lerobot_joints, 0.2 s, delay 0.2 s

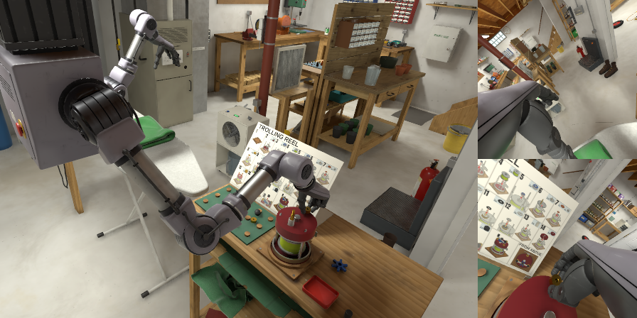R joints 17 32 97 25 -77 13, 555 -467 160, -1 0 -100, 98 -18 -1, 16, tips 14 31 124, 22 62 125, 5 62 125, -11 40 60, -27 38 55. L joints 53 27 97 28 -112 3, 592 424 415, 0 0 -100, -100 0 0, 96, tips 15 12 123, 26 -105 124, 5 -106 125, -16 -106 122, -40 -102 103. Torso joints 804. Base. Camera -188 -869 805, 61 61 -51, 73 -68 7
{"right_j1.pos": 17.3, "right_j2.pos": 32.1, "right_j3.pos": 97.0, "right_j4.pos": 25.0, "right_j5.pos": -77.5, "right_j6.pos": 13.3, "right_grip.pos": 17, "right_thumb_x.pos": 14.4, "right_thumb_y.pos": 31.3, "right_thumb_z.pos": 123.9, "right_index_x.pos": 21.8, "right_index_y.pos": 62.4, "right_index_z.pos": 125.3, "right_middle_x.pos": 5.0, "right_middle_y.pos": 62.3, "right_middle_z.pos": 124.6, "right_ring_x.pos": -11.5, "right_ring_y.pos": 40.3, "right_ring_z.pos": 60.1, "right_little_x.pos": -27.2, "right_little_y.pos": 38.0, "right_little_z.pos": 54.5, "left_j1.pos": 52.9, "left_j2.pos": 27.1, "left_j3.pos": 96.8, "left_j4.pos": 28.2, "left_j5.pos": -111.9, "left_j6.pos": 3.3, "left_grip.pos": 100, "left_thumb_x.pos": 15.0, "left_thumb_y.pos": 12.0, "left_thumb_z.pos": 123.1, "left_index_x.pos": 25.9, "left_index_y.pos": -105.4, "left_index_z.pos": 124.4, "left_middle_x.pos": 5.0, "left_middle_y.pos": -106.2, "left_middle_z.pos": 125.3, "left_ring_x.pos": -16.1, "left_ring_y.pos": -106.4, "left_ring_z.pos": 121.7, "left_little_x.pos": -39.7, "left_little_y.pos": -102.0, "left_little_z.pos": 103.2, "t1.pos": 803.7, "forward.pos": 0.0, "left.pos": 0.0, "turn_left.pos": 0.0}

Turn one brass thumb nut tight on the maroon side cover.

{"right_j1.pos": 26.5, "right_j2.pos": 15.5, "right_j3.pos": 85.8, "right_j4.pos": -16.6, "right_j5.pos": -92.6, "right_j6.pos": 54.4, "right_grip.pos": 2, "right_thumb_x.pos": 16.5, "right_thumb_y.pos": 34.8, "right_thumb_z.pos": 122.9, "right_index_x.pos": 21.8, "right_index_y.pos": 60.5, "right_index_z.pos": 124.4, "right_middle_x.pos": 5.0, "right_middle_y.pos": 61.2, "right_middle_z.pos": 124.6, "right_ring_x.pos": -11.4, "right_ring_y.pos": 41.3, "right_ring_z.pos": 57.7, "right_little_x.pos": -27.3, "right_little_y.pos": 39.2, "right_little_z.pos": 52.0, "left_j1.pos": 52.9, "left_j2.pos": 27.1, "left_j3.pos": 96.7, "left_j4.pos": 28.2, "left_j5.pos": -111.9, "left_j6.pos": 3.3, "left_grip.pos": 100, "left_thumb_x.pos": 15.0, "left_thumb_y.pos": 11.9, "left_thumb_z.pos": 123.1, "left_index_x.pos": 25.9, "left_index_y.pos": -105.4, "left_index_z.pos": 124.4, "left_middle_x.pos": 5.0, "left_middle_y.pos": -106.2, "left_middle_z.pos": 125.3, "left_ring_x.pos": -16.1, "left_ring_y.pos": -106.4, "left_ring_z.pos": 121.7, "left_little_x.pos": -39.7, "left_little_y.pos": -102.0, "left_little_z.pos": 103.2, "t1.pos": 803.7, "forward.pos": 0.0, "left.pos": -0.1, "turn_left.pos": 0.0}
